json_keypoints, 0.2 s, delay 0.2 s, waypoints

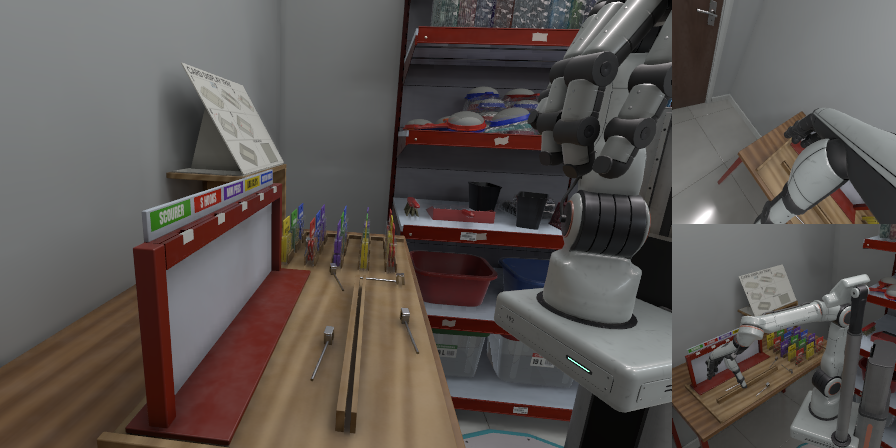R 409 309 352, 0 0 -100, 100 0 0, 136, tips 21 -15 175, 30 148 177, 6 149 178, -18 150 173, -40 147 146. Base. Camera 747 511 356, -28 -93 -24, -96 28 4
{"arm": {"points": [409.3, 309.4, 472.0, 331.1, 309.2, 352.0, 487.4, 309.2, 352.0], "thumb": [21.2, -15.5, 175.3], "index": [29.9, 148.5, 177.0], "middle": [5.6, 149.2, 177.9], "ring": [-17.8, 149.7, 172.7], "little": [-39.9, 147.0, 145.9]}, "base": [0.0, 0.0, 0.000]}

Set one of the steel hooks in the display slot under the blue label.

{"arm": {"points": [408.9, 309.7, 461.4, 330.7, 309.6, 341.4, 487.0, 309.6, 341.4]}}
